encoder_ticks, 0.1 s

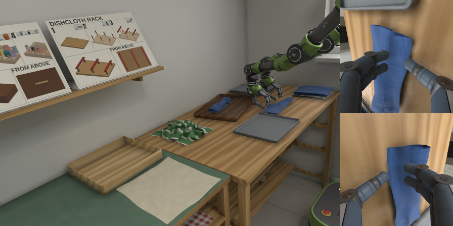R joints -13 34 44 -1 -75 -167, 561 -95 38, -60 0 -80, -80 0 60, 24, tips 0 -21 145, 12 20 147, -12 19 147. L joints -14 36 40 0 -75 -166, 554 79 37, -63 0 -78, 78 0 -63, 24, tips 0 21 145, 12 -20 147, -12 -20 146. Torso joints 714. Base. Camera -188 1542 635, 70 -63 -35, -70 -71 -12
1903,2440,2546,2041,1192,146,24,0,-21,145,12,20,147,-12,19,147,1885,2458,2506,2046,1192,163,24,0,21,145,12,-20,147,-12,-20,146,714,0,0,2048

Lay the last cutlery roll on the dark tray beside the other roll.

1902,2427,2579,2037,1194,147,27,0,-23,146,12,21,147,-12,22,147,1885,2447,2536,2039,1195,165,27,0,23,145,12,-21,147,-12,-21,146,714,0,0,2048
